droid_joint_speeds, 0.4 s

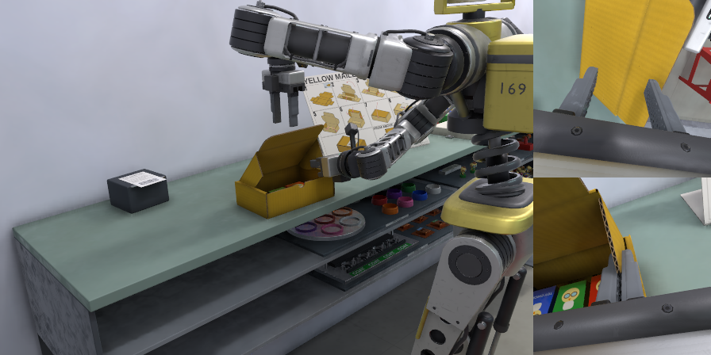R joints 44 4 -97 97 -33 -113 101, 428 6 85, 94 -28 -20, -29 -96 -5, 2. L joints 107 28 -102 95 105 -85 -40, 454 95 218, 0 0 -100, -97 24 0, 55. Torso joints 465. Base. Camera -337 1086 487, 62 -72 -31, -77 -64 -7

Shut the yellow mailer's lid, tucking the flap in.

[0.00, 0.00, 0.00, 0.01, 0.00, 0.00, 0.00, 1.00, 0.02, 0.15, -0.12, 0.42, -0.17, 0.24, 0.25, 0.50, -0.002, 0.000, 0.000, 0.000]
